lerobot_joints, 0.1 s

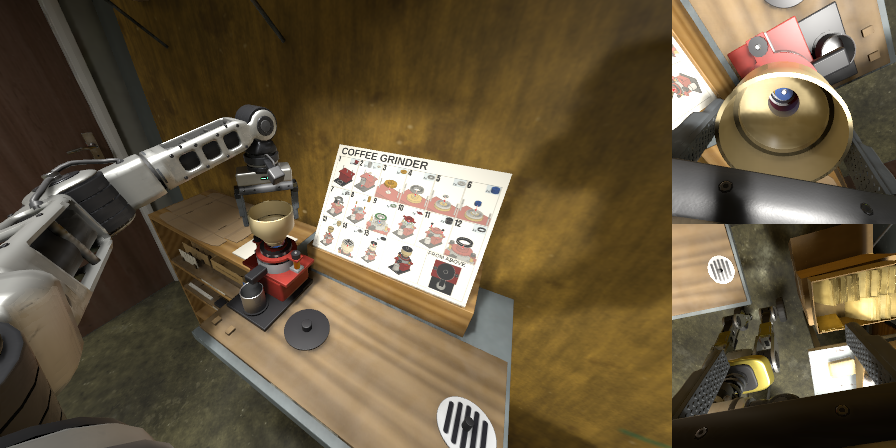R joints 169 48 -126 94 -40 115 -139, 302 -278 541, 0 0 -100, 0 -100 0, 110. L joints 79 63 -65 79 82 -104 -118, 475 433 243, 0 0 -100, -74 67 0, 104. Torso joints 474. Base. Camera 117 45 548, 72 43 -54, 51 -86 0
{"right_j1.pos": 169.2, "right_j2.pos": 48.2, "right_j3.pos": -126.4, "right_j4.pos": 94.1, "right_j5.pos": -40.4, "right_j6.pos": 115.5, "right_j7.pos": -139.3, "right_grip.pos": 100, "left_j1.pos": 78.5, "left_j2.pos": 63.4, "left_j3.pos": -64.7, "left_j4.pos": 79.3, "left_j5.pos": 81.9, "left_j6.pos": -103.8, "left_j7.pos": -118.2, "left_grip.pos": 94, "t1.pos": 473.9, "forward.pos": 0.0, "left.pos": 0.0, "turn_left.pos": 0.0}

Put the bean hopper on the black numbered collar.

{"right_j1.pos": 169.2, "right_j2.pos": 48.2, "right_j3.pos": -126.4, "right_j4.pos": 94.1, "right_j5.pos": -40.4, "right_j6.pos": 115.5, "right_j7.pos": -139.3, "right_grip.pos": 100, "left_j1.pos": 78.2, "left_j2.pos": 63.4, "left_j3.pos": -64.8, "left_j4.pos": 79.3, "left_j5.pos": 81.8, "left_j6.pos": -103.5, "left_j7.pos": -118.2, "left_grip.pos": 85, "t1.pos": 474.0, "forward.pos": 0.0, "left.pos": 0.0, "turn_left.pos": 0.0}
